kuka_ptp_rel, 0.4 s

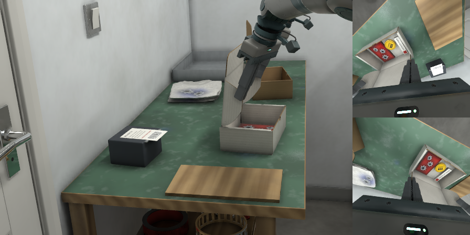R joints 138 32 -126 114 -79 58 60, 619 -157 175, 41 6 -91, -22 97 -4, 2. L joints 128 28 -115 106 -79 62 48, 648 85 176, 39 -14 -91, 43 90 4, 2. Torso joints 523. Base. Camera 499 1318 543, 25 -91 -32, -97 -24 -7

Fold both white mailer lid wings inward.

R: PTP_REL {A1 -0.93, A2 -6.57, A3 0.89, A4 12.27, A5 -21.93, A6 7.09, A7 45.53}
R: GRIP(0.1)
L: PTP_REL {A1 1.01, A2 -3.94, A3 -1.92, A4 14.29, A5 -23.76, A6 3.45, A7 44.94}
L: GRIP(0.0)
